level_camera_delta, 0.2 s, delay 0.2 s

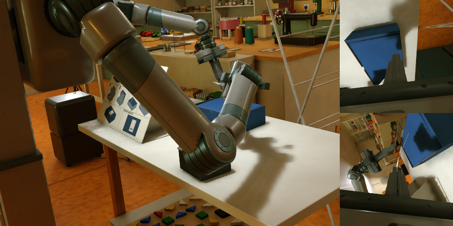R 165 323 1365, -15 26 95, -43 85 -30, 0. L 189 377 1566, 28 94 -22, 80 -10 59, 0. Base. Camera 516, -3 29 96, 100 10 0

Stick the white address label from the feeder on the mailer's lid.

R519544564501498498501 L500500500 B500500500
